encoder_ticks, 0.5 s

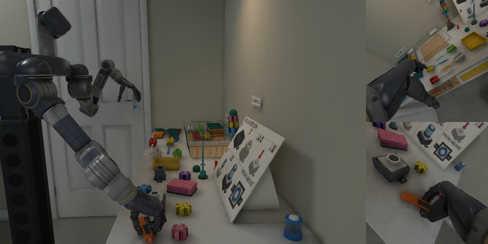R joints 21 45 51 65 5 -96 -77, 484 -469 776, -4 11 -99, 95 30 0, 22, tips 15 25 125, 24 62 126, 7 62 125, -10 40 66, -22 39 60. L joints -82 -66 147 121 87 -113 7, 292 407 1070, 0 0 -100, -100 0 0, 96, tips 15 12 123, 21 -106 124, 4 -106 125, -13 -107 122, -28 -104 102. Torso joints 535. Base. Camera 572 -1153 1204, 3 98 -17, 100 -3 -2
2282,2556,2629,2789,2100,956,1173,22,15,25,125,24,62,126,7,62,125,-10,40,66,-22,39,60,1117,1294,3717,3420,3038,762,2126,96,15,12,123,21,-106,124,4,-106,125,-13,-107,122,-28,-104,102,535,0,0,2048

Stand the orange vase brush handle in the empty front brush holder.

2194,2534,2668,2968,2194,841,1135,4,17,49,118,22,50,122,6,53,122,-10,40,61,-20,39,55,1117,1292,3718,3419,3039,761,2127,96,15,12,123,21,-106,124,4,-106,125,-13,-107,122,-28,-104,102,535,0,0,2048
